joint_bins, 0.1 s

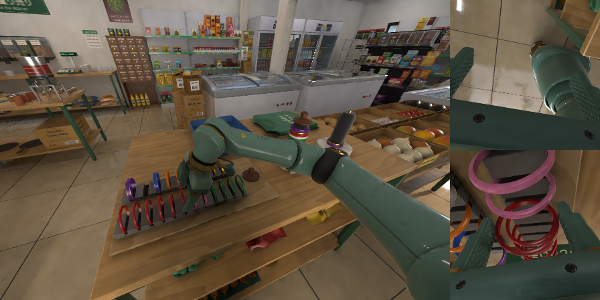R joints 91 28 -70 104 -127 95 131, 530 -16 68, 10 43 -90, -99 -2 -13, 70. L joints 168 68 -129 109 163 -130 83, 433 378 230, -1 0 -100, 0 -100 0, 110. Torso joints 190. Base. Head -20 34. Camera 219 -30 421, 78 -28 -56, -34 -94 0

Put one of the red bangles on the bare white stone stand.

137 130 130 130 132 136 126 140 128 128 128 128 128 128 128 255 128 128 128 128 128 128
